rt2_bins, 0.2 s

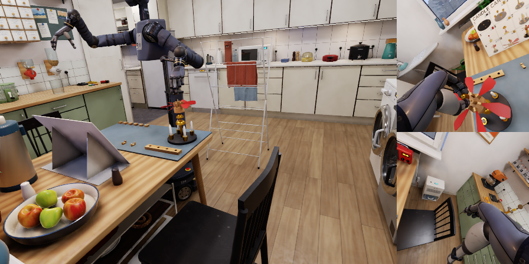R 607 -58 1314, 0 0 -100, 100 1 0, 96, tips 15 -12 123, 21 106 124, 4 106 125, -13 107 122, -28 104 102. L 160 647 1038, 0 0 -100, -67 -74 0, 8, tips 15 -36 124, 23 -59 125, 6 -59 125, -10 -43 56, -22 -42 51. Base. Camera 681 1790 1270, -46 -82 -35, -86 51 -7

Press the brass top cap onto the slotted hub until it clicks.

0 128 128 128 128 128 128 0 128 128 128 128 128 128 128 128 128 128 128 128 128 128 128 125 132 120 128 128 129 255 127 133 130 129 125 129 128 126 128 128 128 128 128 128 128 128 128 128
